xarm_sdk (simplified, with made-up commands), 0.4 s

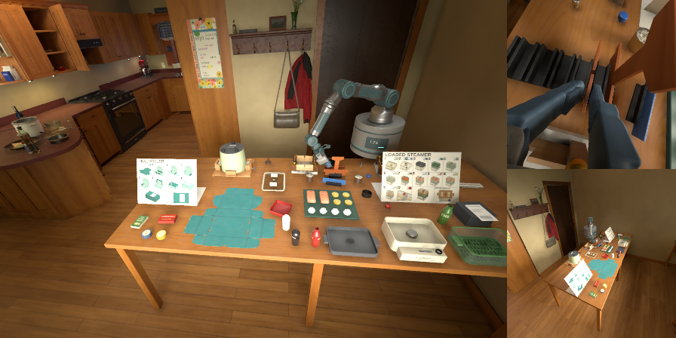R 420 -303 850, -15 55 -82, 97 26 0, 14. Base. Camera 1851 -239 1730, -76 -36 -55, -38 92 -7
arm.set_servo_cartesian([420.0, -302.6, 850.0, -179.9, -34.9, 104.8])
arm.set_gripper_position(136)
base.move(0.0, 0.0, 0.0)

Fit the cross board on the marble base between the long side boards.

arm.set_servo_cartesian([414.2, -290.0, 830.4, -179.8, -34.5, 104.7])
arm.set_gripper_position(107)
base.move(0.1, 0.2, 0.0)
